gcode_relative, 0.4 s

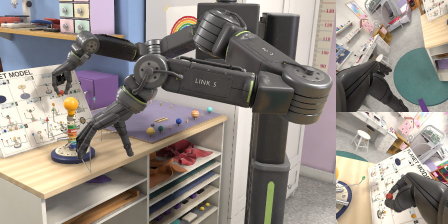R 625 -109 201, 0 1 -100, 97 26 0, 5, tips 13 28 104, 13 53 106, 5 38 52, -8 36 47, -18 35 43. L 287 471 216, 0 0 -100, -99 -17 0, 81, tips 13 10 103, 18 -89 104, 3 -90 105, -11 -90 102, -24 -88 86. Base. Camera 57 1223 525, 13 -95 -27, -99 -14 2

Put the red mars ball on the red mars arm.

T1 G91 G1 X-6.0 Y94.5 Z6.4 A-0.3 B0.0 C14.1 S0.0
T2 G91 G1 X0.0 Y0.3 Z-0.1
